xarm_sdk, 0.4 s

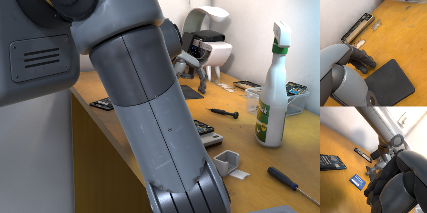R 466 -20 113, 35 24 -91, 76 50 42, 0, tips 25 42 81, 23 47 124, 6 44 75, -13 40 67. L 756 69 16, 0 1 -100, -82 57 0, 86, tips 17 5 124, 28 -98 125, 6 -98 124, -13 -40 67. Base. Camera -295 -581 377, 77 55 -32, 59 -81 4
right.set_servo_cartesian([465.9, -20.0, 113.0, 154.9, -0.2, 123.5])
right.set_gripper_position(0)
right.move_thumb(24.5, 42.4, 81.1)
right.move_index(23.4, 46.5, 123.5)
right.move_middle(5.6, 44.0, 75.4)
right.move_ring(-13.1, 40.4, 66.7)
left.set_servo_cartesian([755.9, 69.4, 15.9, 180.0, 0.5, -124.9])
left.set_gripper_position(764)
left.move_thumb(17.1, 4.6, 124.1)
left.move_index(28.3, -98.0, 124.7)
left.move_middle(5.6, -98.4, 124.4)
left.move_ring(-13.1, -40.3, 66.9)
base.move(0.0, 0.0, 0.0)

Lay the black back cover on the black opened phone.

right.set_servo_cartesian([465.9, -19.7, 113.2, 154.9, -0.2, 123.5])
right.move_thumb(24.1, 43.6, 80.4)
right.move_index(23.5, 49.3, 124.8)
right.move_middle(5.6, 44.0, 75.2)
right.move_ring(-13.0, 40.4, 66.6)
left.set_servo_cartesian([755.9, 69.5, 15.7, 179.8, 0.5, -124.9])
left.set_gripper_position(691)
left.move_thumb(17.1, -0.4, 123.0)
left.move_index(27.3, -91.0, 124.7)
left.move_middle(5.6, -91.5, 124.4)
left.move_ring(-13.1, -39.5, 66.8)
